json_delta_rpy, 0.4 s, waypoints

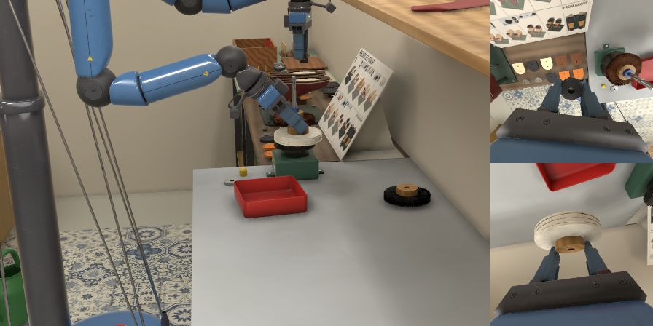R 522 -333 220, 69 -14 -71, 20 98 0, 48. L 679 76 312, 0 0 -100, -54 -84 0, 38. Base. Camera -56 -1913 682, 25 91 -32, 96 -28 -4

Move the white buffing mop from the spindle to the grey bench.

{"right": {"position": {"x": -36.9, "y": -114.1, "z": -84.1}, "rotation": {"roll": -0.1, "pitch": -0.1, "yaw": -17.8}, "grip": 0.41}, "left": {"position": {"x": 0.0, "y": 0.3, "z": 0.1}, "grip": 0.30}, "base": {"forward": 0.0, "left": 0.1, "turn_left": 0.0}}
